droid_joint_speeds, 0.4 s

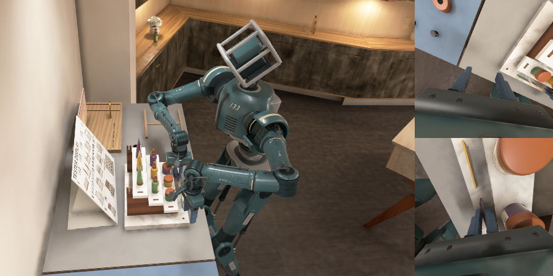R joints 68 19 -92 113 67 -90 19, 323 -13 17, 0 -1 -100, 97 -25 0, 10. L joints 110 69 -113 109 95 -84 38, 419 342 149, 0 0 -100, 0 -100 0, 54. Torso joints 437. Base. Camera 860 1216 1188, -39 -72 -58, -91 41 10

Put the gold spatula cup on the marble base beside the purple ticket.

[0.09, 0.00, 0.10, 0.08, 0.12, -0.10, 0.04, 0.91, 0.00, 0.00, 0.00, 0.00, 0.00, 0.00, 0.00, 0.51, 0.000, 0.000, 0.000, 0.000]
